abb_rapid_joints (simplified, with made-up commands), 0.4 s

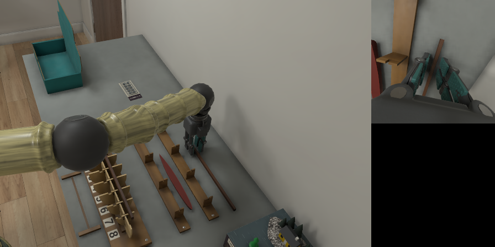R joints 100 32 55 59 113 69 -59, 963 -347 24, 1 0 -100, 98 -18 1, 26. Torso joints 585. Camera 374 -966 948, 47 55 -69, 80 -59 8
MoveAbsJ [99.9,32.0,54.7,59.3,113.4,69.2,-59.3], v10, fine, tool0;
g_MoveTo 26.4;
Set_torso [585.2];

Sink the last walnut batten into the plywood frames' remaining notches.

MoveAbsJ [99.7,31.6,54.8,58.8,113.5,69.3,-59.4], v10, fine, tool0;
g_MoveTo 0.4;
